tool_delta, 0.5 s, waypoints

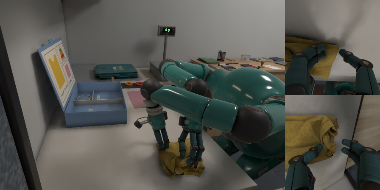R 169 433 478, -12 88 -46, 24 -42 -87, 46, tips 0 -32 145, 12 31 146, -12 30 146. L 89 457 582, 22 97 5, -26 0 97, 33, tips 0 25 145, 12 -25 146, -12 -25 147. Base. Camera 1243, 2 40 92, 100 -4 0

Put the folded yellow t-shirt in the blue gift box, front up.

R501504502499499500499t500501500i500500500m500500500 L500500501500501500499t500500500i500499500m500501500 B500500500
